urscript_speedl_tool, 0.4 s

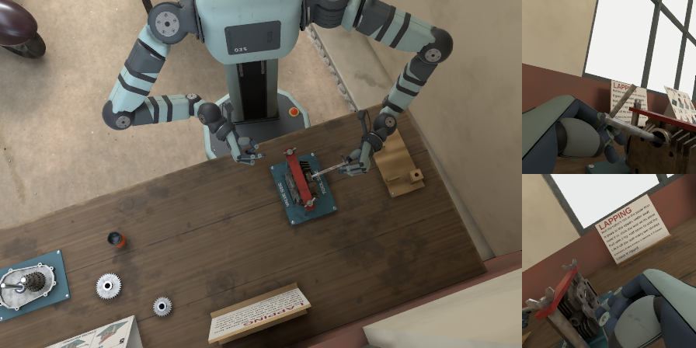R -25 1234 457, 97 17 -16, -16 1 -99, 0, tips 17 37 67, 15 40 104, 5 37 62, -8 34 55. L 198 1231 409, -90 29 -32, -19 41 89, 0, tips 12 -52 97, 18 -35 103, 4 -24 94, -9 -37 46. Base. Camera 1335, -2 95 31, 100 2 0

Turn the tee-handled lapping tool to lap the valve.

speedl(in_tool([0.000, 0.001, -0.001, 0.00, 0.00, 0.00]), a=5) # right
rq_move(255) # right
set_thumb([0.000, 0.000, 0.000]) # right
set_index([0.000, 0.000, 0.000]) # right
set_middle([0.000, 0.000, 0.000]) # right
set_ring([0.000, 0.000, 0.000]) # right
speedl(in_tool([0.001, 0.000, -0.031, 0.00, -0.01, -0.07]), a=5) # left
rq_move(255) # left
set_thumb([0.000, 0.000, 0.000]) # left
set_index([0.000, 0.000, 0.000]) # left
set_middle([0.000, 0.000, 0.000]) # left
set_ring([0.000, 0.000, 0.000]) # left
set_base([0.000, -0.001, -0.005])
